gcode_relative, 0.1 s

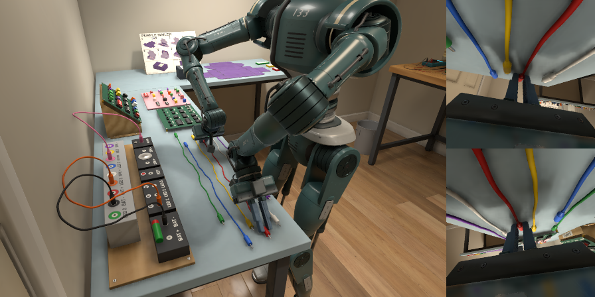R 317 -231 836, 1 -70 -71, 100 1 0, 11. L 317 294 836, -1 71 -70, -100 0 2, 11. Base. Camera 609 776 1365, -31 -82 -48, -94 35 0

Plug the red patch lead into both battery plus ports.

T1 G91 G1 X1.0 Y0.2 Z10.0 A0.0 B0.0 C0.0 S0.0
T2 G91 G1 X0.7 Y-0.1 Z10.2 A0.0 B0.0 C0.0 S0.0
